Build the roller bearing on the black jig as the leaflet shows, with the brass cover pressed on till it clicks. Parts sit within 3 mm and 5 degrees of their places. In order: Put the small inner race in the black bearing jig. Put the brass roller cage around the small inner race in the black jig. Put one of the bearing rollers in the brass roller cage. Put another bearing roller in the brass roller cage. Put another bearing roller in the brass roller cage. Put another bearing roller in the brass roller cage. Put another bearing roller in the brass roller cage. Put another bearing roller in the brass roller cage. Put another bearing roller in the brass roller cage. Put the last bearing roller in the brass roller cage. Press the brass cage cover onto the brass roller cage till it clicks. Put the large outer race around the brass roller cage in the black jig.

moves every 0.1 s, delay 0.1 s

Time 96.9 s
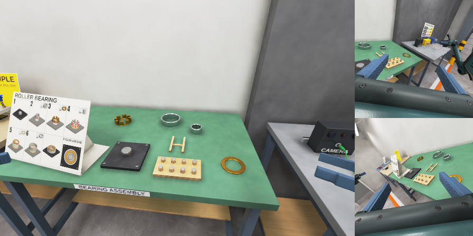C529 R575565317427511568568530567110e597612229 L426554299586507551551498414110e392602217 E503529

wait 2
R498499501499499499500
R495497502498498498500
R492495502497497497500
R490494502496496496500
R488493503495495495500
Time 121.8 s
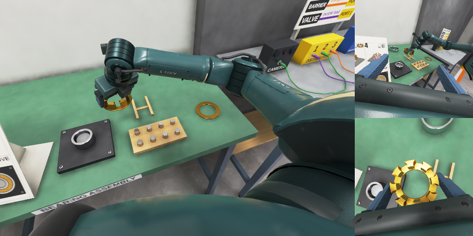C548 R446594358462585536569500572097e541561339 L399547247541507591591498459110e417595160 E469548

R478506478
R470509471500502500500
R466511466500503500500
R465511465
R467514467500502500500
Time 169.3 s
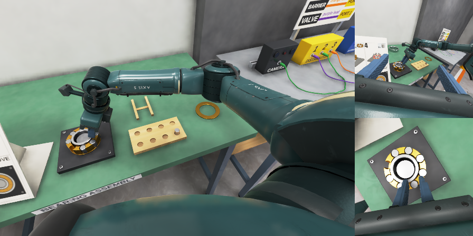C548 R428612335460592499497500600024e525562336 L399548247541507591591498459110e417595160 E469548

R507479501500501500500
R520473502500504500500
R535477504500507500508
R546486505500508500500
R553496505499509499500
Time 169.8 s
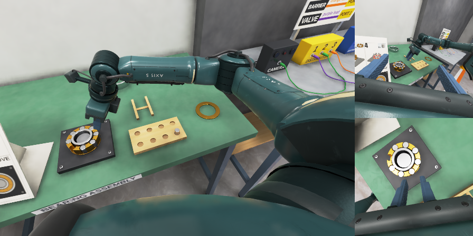C548 R439601336460592502504499600032e533558339 L399548247541507591591498459110e418595160 E469548

R555501505499510499500
R555503505500511500500
R555505505500511500500
R555506506499510499500
R555507506499510499500
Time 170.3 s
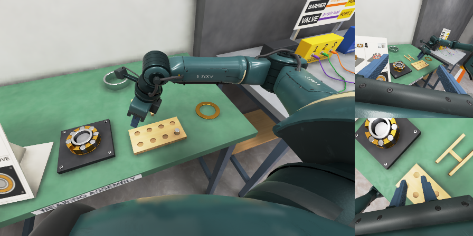C548 R468602339462592509523500597032e562557338 L399548247541507591591498459110e417595160 E469548

R554509505500510500500
R554512505500510500500
R544518504500508499500
R527527503500505499500e521496487
R512529501
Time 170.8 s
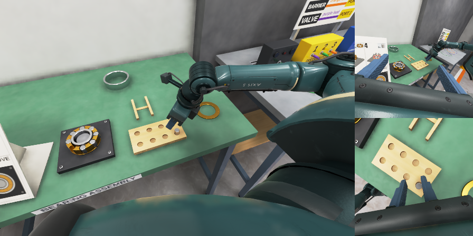C548 R495609342464592516539500592032e588553327 L399547247541507591591498459110e417595160 E469548

R505521500
R502512500
hold
hold
hold
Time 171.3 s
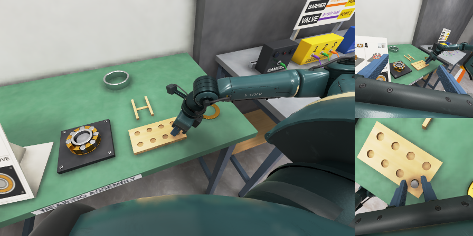C548 R497617342465592516540500592032e590554325 L399548247541507591591498459110e417595160 E469548

hold
R499500500500500500477
hold
R500500500
hold
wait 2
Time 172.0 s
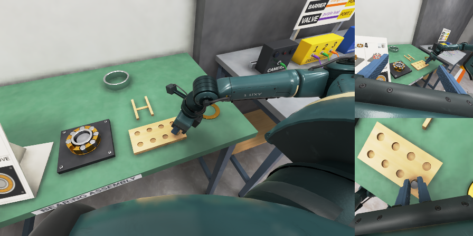C548 R497617342465592516540500592017e590555326 L399548247541507591591498459110e417595160 E469548

R500499500
R500493500
R498484500
R491473498500497500500
R481467496500493500500
R468472492500487500500
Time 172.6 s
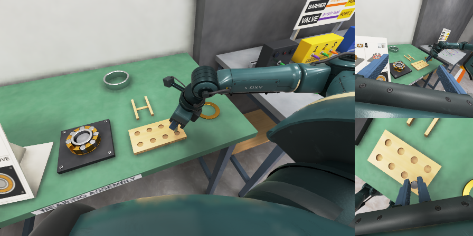C548 R494609341464592515537500593017e589553326 L399548247541507591591498459110e417595160 E469548

R459481489500484500500
R455488489500483500500
R456493489500483500500e457504517
R456497489500482500500e457501515
R456498489500482500500e456502512
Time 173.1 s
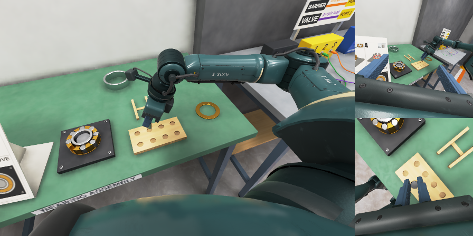C548 R472601336462592503508500600017e570555336 L399548247541507591591498459110e417595160 E469548

R456499488500483501500
R456500488500483501500
R456500489500483500500
R456500489500483500500
R457500488500483501500
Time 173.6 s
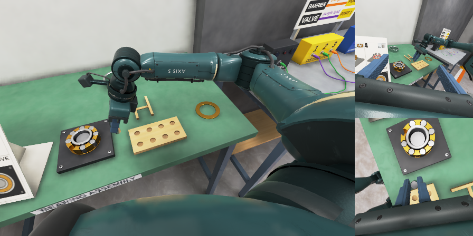C548 R448600329463592490474500597017e546556340 L399547247541507591591498459110e417595160 E469548

R458501488500482501500
R457502489501482500500
R457503490501483500500
R459505490500484501500
R463508490500485501500
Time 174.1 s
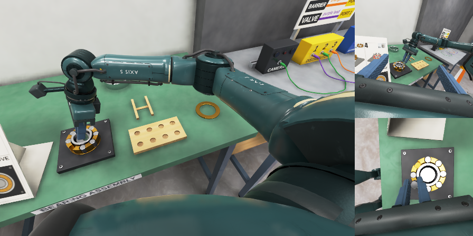C548 R424601323468592478444500583017e519556336 L399547247541507591591498459110e417595160 E469548

R474510493501490500500
R486511497501495500500
R495507500500498501500
hold
hold
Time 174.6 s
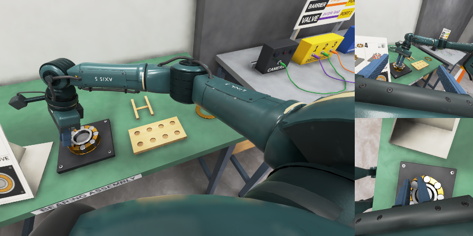C548 R414606320471592474433500574017e505557329 L399547247541507591591498459110e417595160 E469548

hold
R500501499
R500503498
R500507498
R500511499
R500514500
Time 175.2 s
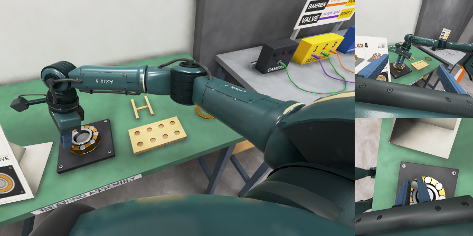C548 R414608320471592474433500574017e506558329 L399547247541507591591498459110e417595160 E469548

R500514500
R500508500
R500502500
hold
hold
R500501500500500500515
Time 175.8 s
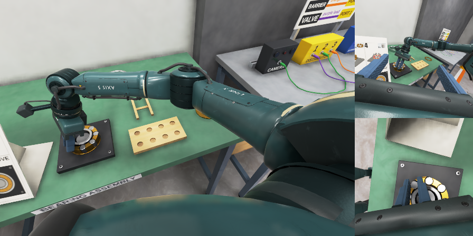C548 R414612320471592474433500574017e505560328 L399547247541507591591498459110e417595160 E469548

R500501500500500500507
hold
hold
hold
hold
hold
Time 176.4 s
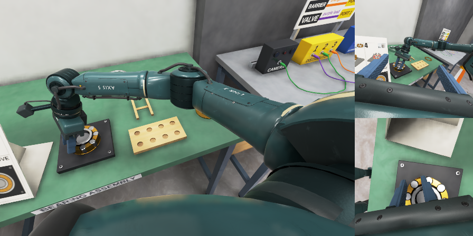C548 R414612320471592474433500574032e505560328 L399547247541507591591498459110e417595160 E469548

hold
R500496501
R500488501
R505478503500503500500
R515472508500509500500
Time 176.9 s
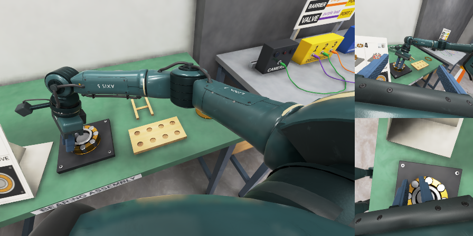C548 R414610320471592474433500574024e506559328 L399547247541507591591498459110e417595160 E469548

R523474512500514500500
R529483515500517500500
R531491516500519500540
R532496516500519500540
R532499516499519500540
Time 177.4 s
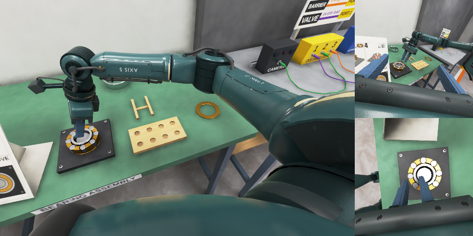C548 R427599326465592483455499589026e521555337 L399547247541507591591498459110e417595160 E469548

R532501516499519500540
R532501516500519500540
R533502516500519500540
R533503516500519500540
R533503517500519500539
